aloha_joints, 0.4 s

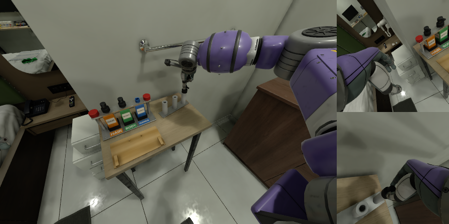R joints 136 58 -111 93 -123 75 -92, 611 -374 127, 2 -2 -100, 71 -70 3, 8, tips 15 30 125, 15 62 125, 7 44 74, -10 40 65. L joints 120 76 -68 137 71 -85 60, 445 239 222, 1 0 -100, -100 -1 -1, 47, tips 15 -16 125, 24 -78 126, 6 -78 125, -10 -40 66. Torso joints 332. Base. Head -29 45. Camera 184 -39 455, 62 -34 -70, -48 -88 0
[2.101, 1.320, -1.193, 2.389, 1.239, -1.488, 1.056, 0.49, 0.015, -0.016, 0.125, 0.024, -0.078, 0.126, 0.006, -0.078, 0.125, -0.010, -0.040, 0.066, 2.369, 1.006, -1.940, 1.630, -2.149, 1.301, -1.612, 0.08, 0.015, 0.030, 0.125, 0.015, 0.062, 0.125, 0.007, 0.044, 0.074, -0.010, 0.040, 0.065, 0.332, 0.000, 0.000, 0.000, -0.499, 0.781]

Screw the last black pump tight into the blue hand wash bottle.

[2.101, 1.320, -1.193, 2.389, 1.239, -1.487, 1.056, 0.49, 0.015, -0.015, 0.125, 0.024, -0.078, 0.126, 0.006, -0.077, 0.125, -0.010, -0.040, 0.065, 2.466, 1.007, -1.880, 1.623, -2.073, 1.407, -1.707, 0.00, 0.017, 0.051, 0.118, 0.018, 0.043, 0.118, 0.007, 0.044, 0.069, -0.010, 0.040, 0.061, 0.332, 0.000, 0.000, 0.000, -0.499, 0.781]
